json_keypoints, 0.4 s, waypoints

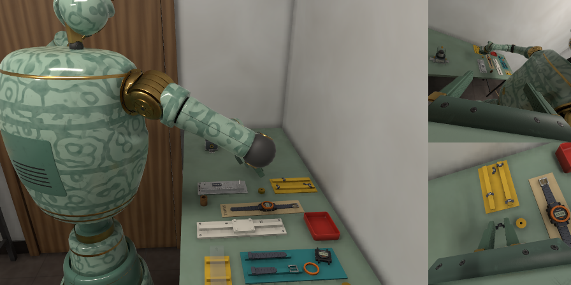R 423 -435 862, 26 -48 -84, -88 -47 -1, 20. L 350 212 1220, -12 -95 -30, -92 -1 39, 110. Base. Camera -622 -736 1499, 82 38 -43, 43 -90 0
{"right": {"points": [391.6, -377.4, 962.8, 440.6, -425.1, 862.2, 404.9, -444.0, 861.8]}, "left": {"points": [364.3, 325.1, 1256.6, 289.8, 211.3, 1245.4, 409.7, 212.1, 1195.1]}, "base": [0.0, 0.0, 0.000]}

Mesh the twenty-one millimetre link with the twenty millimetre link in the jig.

{"right": {"points": [334.5, -291.2, 962.1, 382.6, -338.8, 861.3, 349.8, -356.8, 861.1]}}
